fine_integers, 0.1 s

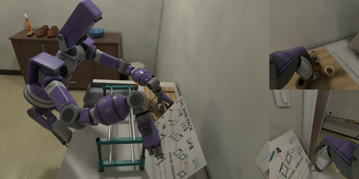R 687 -436 238, 37 11 -92, 28 -96 0, 21, tips 15 22 125, 15 72 126, 6 44 75, -10 40 66. L 716 47 26, 8 -38 -92, -98 -20 0, 10, tips 15 -28 124, 15 -62 125, 6 -44 72, -10 -40 64. Base. Camera 658 -914 830, -15 82 -56, 98 20 4
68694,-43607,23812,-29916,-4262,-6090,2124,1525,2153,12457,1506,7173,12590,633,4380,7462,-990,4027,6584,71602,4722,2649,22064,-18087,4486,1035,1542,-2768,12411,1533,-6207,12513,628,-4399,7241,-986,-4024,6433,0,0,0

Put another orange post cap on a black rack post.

68693,-43610,23811,-29916,-4261,-6090,2086,1532,2206,12481,1495,7171,12587,629,4384,7476,-992,4026,6593,71614,4736,2642,22065,-18086,4490,0,1642,-3868,12211,1733,-5207,12313,628,-4399,6941,-986,-4024,6133,1,-1,0
